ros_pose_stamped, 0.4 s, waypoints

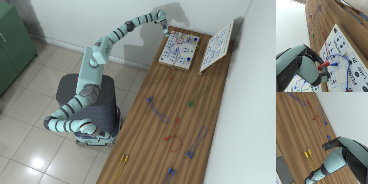R 244 -551 192, -1 -15 -99, 100 -1 -1, 81, tips 13 -10 103, 18 89 104, 3 90 105. L 676 472 145, 51 1 -86, -4 100 -1, 1, tips 16 -29 90, 15 -46 92, 5 -38 52. Base. Camera 486 -1165 1621, -3 57 -82, 100 4 -1
right_pose: {position: {x: 0.2441, y: -0.5506, z: 0.1918}, orientation: {x: 0.708, y: 0.702, z: -0.057, w: 0.048}}
right_gripper: {position: 0.0806}
right_thumb: {thumb_x: 0.0126, thumb_y: -0.0104, thumb_z: 0.1033}
right_index: {index_x: 0.0178, index_y: 0.0890, index_z: 0.1043}
right_middle: {middle_x: 0.0034, middle_y: 0.0896, middle_z: 0.1053}
left_pose: {position: {x: 0.6762, y: 0.4715, z: 0.1447}, orientation: {x: -0.018, y: 0.964, z: 0.002, w: 0.266}}
left_gripper: {position: 0.0006}
left_thumb: {thumb_x: 0.0163, thumb_y: -0.0289, thumb_z: 0.0900}
left_index: {index_x: 0.0155, index_y: -0.0464, index_z: 0.0918}
left_middle: {middle_x: 0.0055, middle_y: -0.0378, middle_z: 0.0524}
base: {forward: 0.0000, left: 0.0000, turn_left: 0.000}

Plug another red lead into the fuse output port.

right_pose: {position: {x: 0.2440, y: -0.5508, z: 0.1917}, orientation: {x: 0.708, y: 0.702, z: -0.058, w: 0.048}}
left_pose: {position: {x: 0.7214, y: 0.5274, z: 0.1259}, orientation: {x: -0.155, y: 0.910, z: 0.063, w: 0.379}}
left_gripper: {position: 0.0000}
left_thumb: {thumb_x: 0.0192, thumb_y: -0.0514, thumb_z: 0.0750}
left_index: {index_x: 0.0205, index_y: -0.0263, index_z: 0.0758}
left_middle: {middle_x: 0.0054, middle_y: -0.0379, middle_z: 0.0526}
base: {forward: -0.0001, left: 0.0001, turn_left: 0.001}
